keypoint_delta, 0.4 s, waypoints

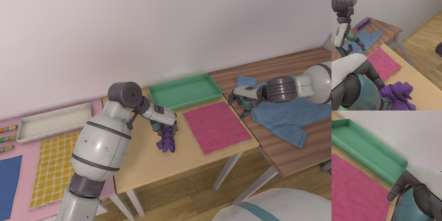R 332 672 562, -1 100 0, -39 0 92, 46, tips 21 13 153, 21 103 155, 8 54 93. L -12 631 399, 0 100 0, -99 0 -15, 0, tips 22 -56 153, 23 -84 154, 9 -56 78. Base. Camera 751, -1 77 64, 100 1 0

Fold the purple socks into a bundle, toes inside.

R500500500502500496498500504t500500500i500500500m500500500 L500500500500500500500500500t501486495i502515496m500501500 B500500500
